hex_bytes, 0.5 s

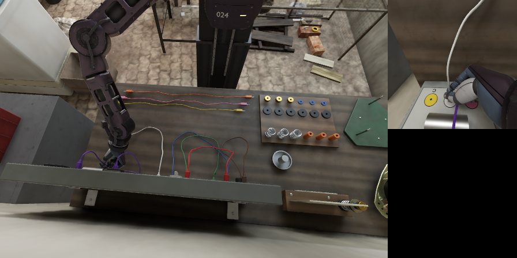R -358 676 109, -71 18 -68, 26 97 -2, 0, tips 14 31 105, 14 43 105, 5 36 55, -8 34 50, -18 33 45. Base. Camera 739, -2 93 36, 100 3 0

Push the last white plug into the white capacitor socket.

86981C7BC800800800FFF800800800800800800800800800800800800800800800804800805
